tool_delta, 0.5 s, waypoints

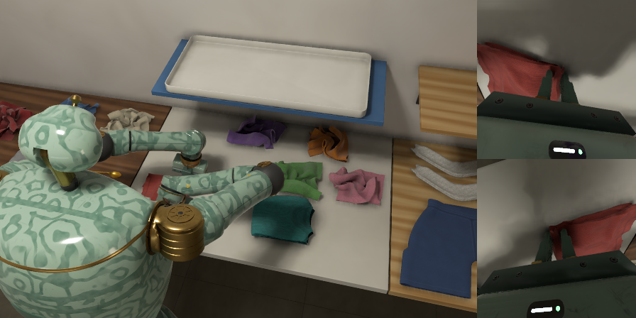R -255 1198 834, -10 96 24, -96 -16 25, 17. L -227 1198 958, -18 98 -5, 96 16 -23, 17. Base. Camera 1217, -3 74 67, 100 4 0

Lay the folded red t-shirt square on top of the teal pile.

R501505503496501501486 L500493503504500500488 B500500500
